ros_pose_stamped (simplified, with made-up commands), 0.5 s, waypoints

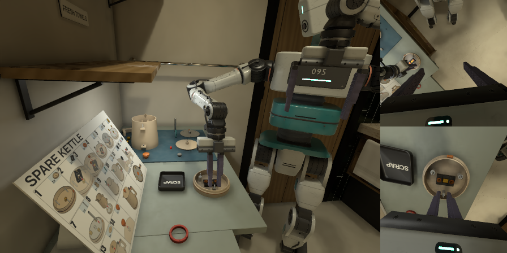R 497 -286 842, 21 12 -97, -50 86 0, 21. L 439 -37 1137, 0 0 -100, 0 100 0, 128. Base. Camera 1043 -163 1261, -86 -36 -35, -40 91 5
right_pose: {position: {x: 0.4973, y: -0.2859, z: 0.8423}, orientation: {x: -0.259, y: 0.958, z: 0.032, w: 0.120}}
right_gripper: {position: 0.0205}
left_pose: {position: {x: 0.4392, y: -0.0372, z: 1.1374}, orientation: {x: 0.000, y: -1.000, z: 0.000, w: 0.000}}
left_gripper: {position: 0.1280}
base: {forward: 0.0000, left: 0.0000, turn_left: 0.000}

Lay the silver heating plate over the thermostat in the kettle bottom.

right_pose: {position: {x: 0.4126, y: -0.3421, z: 0.8679}, orientation: {x: -0.209, y: 0.973, z: 0.019, w: 0.097}}
right_gripper: {position: 0.0295}
left_pose: {position: {x: 0.4389, y: -0.0372, z: 1.1374}, orientation: {x: 0.000, y: -1.000, z: 0.000, w: 0.000}}
